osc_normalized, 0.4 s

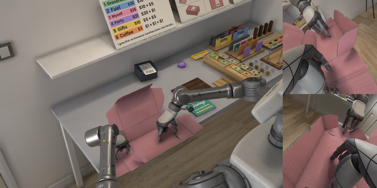R 612 -68 21, -17 1 -99, 13 99 -1, 52, tips 11 5 134, 16 98 136, 7 47 80, -11 44 71. L 651 190 26, 0 -2 -100, -10 99 -2, 30, tips 13 -19 134, 17 -83 135, 7 -47 80, -11 -43 72. Base. Camera -199 664 1198, 63 -45 -63, -60 -80 -3

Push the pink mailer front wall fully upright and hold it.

[-0.010, -0.124, 0.215, 0.049, -0.228, -0.120, -0.05, 0.000, 0.000, 0.000, 0.000, 0.000, 0.000, 0.000, 0.000, 0.000, 0.000, 0.000, 0.000, -0.007, -0.002, -0.073, 0.019, 0.006, -0.002, 0.42, 0.000, 0.000, 0.000, 0.000, 0.000, 0.000, 0.000, 0.000, 0.000, 0.000, 0.000, 0.000, 0.000, 0.000, 0.000]
